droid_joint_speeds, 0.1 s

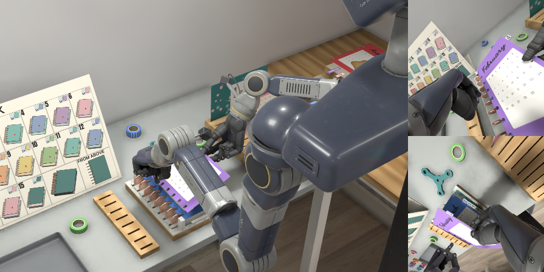R joints 23 51 -74 63 77 -66 120, 535 30 924, 1 94 -34, 0 -34 -94, 0, tips 15 41 124, 24 53 125, 5 53 124, -11 43 56, -22 41 51. L joints -1 15 -3 90 -1 -68 3, 537 177 907, 0 0 -100, -100 1 0, 0, tips 21 -44 80, 18 -47 124, 6 -44 75, -10 -40 66, -22 -38 60. Torso joints 692. Base. Camera -526 851 2049, 62 -48 -62, -59 -81 3

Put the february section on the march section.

[-0.07, -0.05, 0.01, -0.10, -0.01, 0.05, 0.02, 1.00, 0.000, 0.000, 0.000, 0.000, 0.000, 0.000, 0.000, 0.000, 0.000, 0.000, 0.000, 0.000, 0.000, 0.000, 0.000, 0.00, 0.00, 0.00, 0.00, 0.00, 0.00, 0.00, 1.00, 0.000, 0.000, 0.000, 0.000, 0.000, 0.000, 0.000, 0.000, 0.000, 0.000, 0.000, 0.000, 0.000, 0.000, 0.000, -0.001, 0.000, 0.000, 0.00]
